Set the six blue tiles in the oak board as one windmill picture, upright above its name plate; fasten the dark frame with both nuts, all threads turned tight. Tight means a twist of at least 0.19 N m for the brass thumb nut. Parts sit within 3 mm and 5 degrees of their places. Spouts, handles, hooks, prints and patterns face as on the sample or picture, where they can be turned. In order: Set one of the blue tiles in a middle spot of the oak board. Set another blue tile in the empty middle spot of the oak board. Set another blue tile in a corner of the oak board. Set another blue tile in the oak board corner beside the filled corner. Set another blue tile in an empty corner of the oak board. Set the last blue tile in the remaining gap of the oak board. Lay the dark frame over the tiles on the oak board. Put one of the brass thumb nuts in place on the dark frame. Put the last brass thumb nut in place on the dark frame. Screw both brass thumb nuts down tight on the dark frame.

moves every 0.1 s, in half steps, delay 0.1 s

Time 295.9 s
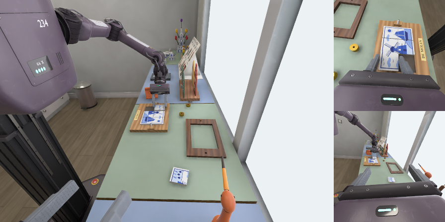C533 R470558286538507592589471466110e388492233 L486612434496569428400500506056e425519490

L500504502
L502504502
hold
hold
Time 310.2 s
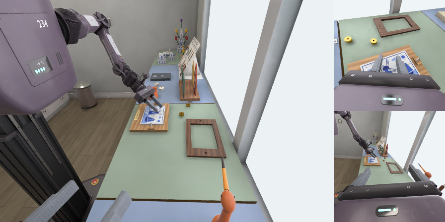C533 R470558286538507592589471466110e388493233 L488606420566560455447496416038e408512494

L538498452500538500500
L538498452500538500500
L538498454500536498500
L536498455502536498500
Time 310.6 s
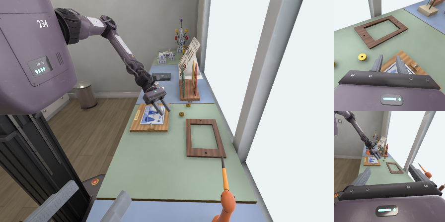C533 R470558286538507592589471466110e388492233 L497606409551560438424497435038e418516492

L536498453502538498500
L538498454500538498500
L536500455500538500500
L538498454500536498500
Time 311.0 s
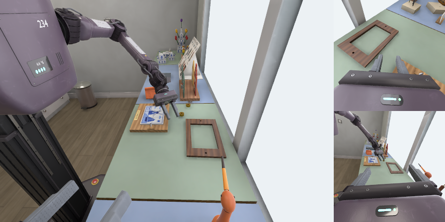C533 R470558286538507592589471466110e388492233 L505606399532559426409498459038e432520487

L538500454502536498500
L536504455502538498500
L534510455500538498500
L528516462500534500500
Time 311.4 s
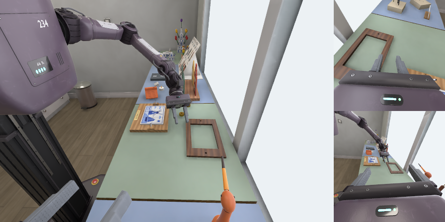C533 R470558286538507592589471466110e388492233 L514607388510559420401499487038e449523476

L522520474500528500500
L514516485500516498500
L503510495500506498500
hold
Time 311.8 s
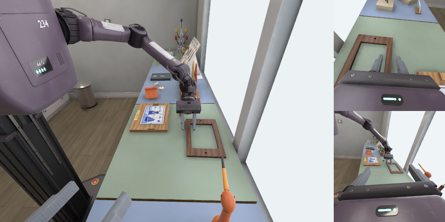C533 R470558286538507592589472466110e388492233 L520611382493559419400500508038e462525463

R496498503 L498500502
L498500500500500500500
hold
hold
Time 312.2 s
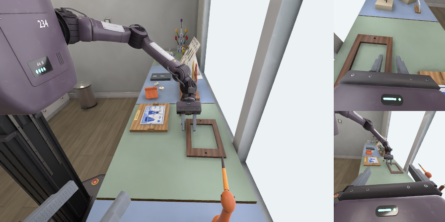C533 R470558286538507592589471466110e388492233 L520611382493559419400500509038e462525462

hold
L498498502
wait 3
L498510502
L498520502
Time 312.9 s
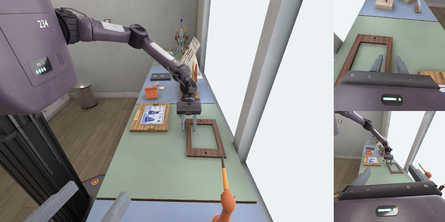C533 R470558286538507592589471466110e388492233 L520612382493559419400500509038e462525462

L498524502
L498522502502500500476
L496514501
L498504500
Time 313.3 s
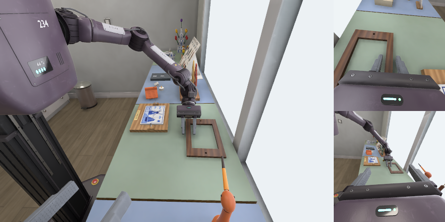C533 R470558286538507592589472466110e388492233 L520617382492560420400500509038e463528460

hold
hold
hold
hold
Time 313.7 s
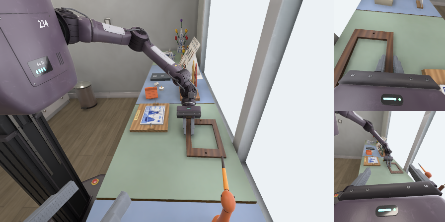C533 R470558286538507592589471466110e388492233 L520617382492560420400500509021e463528459

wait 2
L498490502498500500490
L496480503
L493464505500500498500
L484454511
L464456525
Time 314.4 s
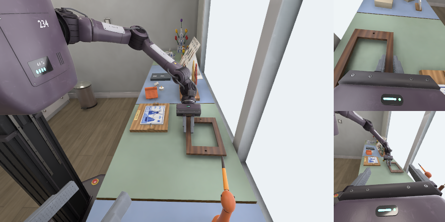C533 R470558286538507592589472466110e388492233 L519613382493559420400500509021e462526462

L445466541
L426482552500498500500
L415494558
L414498561
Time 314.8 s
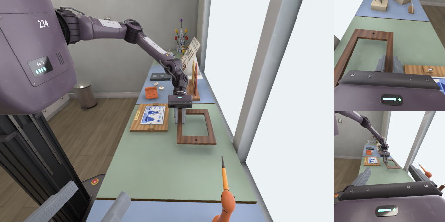C533 R470558286538507592589471466110e388492233 L508606390494560420400500508021e452520474

L414498561498500500500
L413498559
L411500559
L411500559500498500500
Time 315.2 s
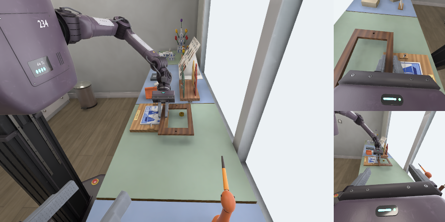C533 R470558286538507592589471466110e388492233 L489606403494559420400500507021e436516486

L413500559
L419498556
L428500550
L448500536500500500500
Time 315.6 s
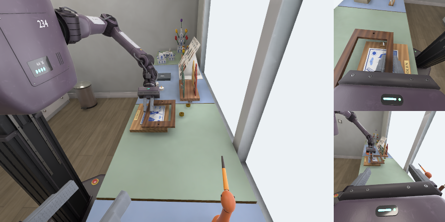C533 R470558286538507592589471466110e388492233 L470606416495559420400500506021e417513492

L470498522
L485498509
hold
hold
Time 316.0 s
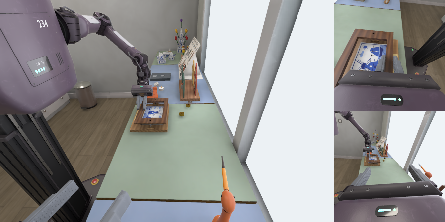C533 R470558286538507592589471466110e388493233 L462606422495559420400500506021e409511493

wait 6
L498500500
hold
hold
hold
L500500498
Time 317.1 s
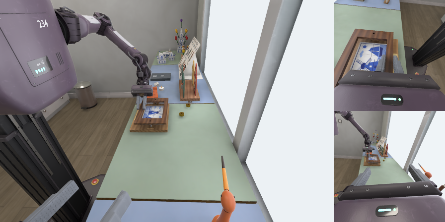C533 R470558286538507592589471466110e388492233 L462606422495559420400500506021e409511493

L500502498
L498504500
L498506502
L498506500
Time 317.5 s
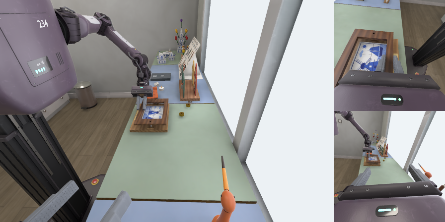C533 R470558286538507592589471466110e388492233 L462607421495559420400500506021e410512493

L498504500
L498504500
L498506500
L498506500
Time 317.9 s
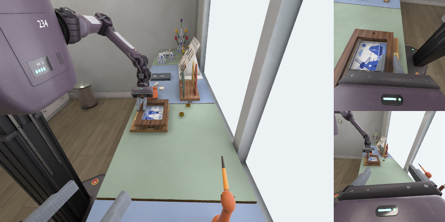C533 R470558286538507592589471466110e388492233 L462608421495559420400500506021e411512493

L498504500
L498502500500498500500
hold
L498498500
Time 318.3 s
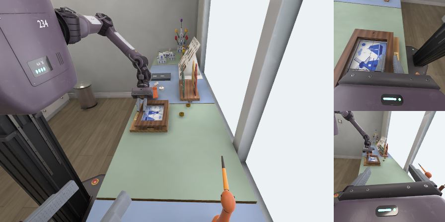C533 R470558286538507592589471466110e388492233 L462609421496559420400500505021e411512493

hold
hold
L498502500
L498504500
L498506500
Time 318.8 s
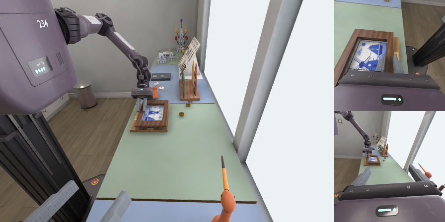C533 R470558286538507592589471466110e388492233 L462610421496559420400500505021e411512493

L498510500
L498508500
L500504500
hold
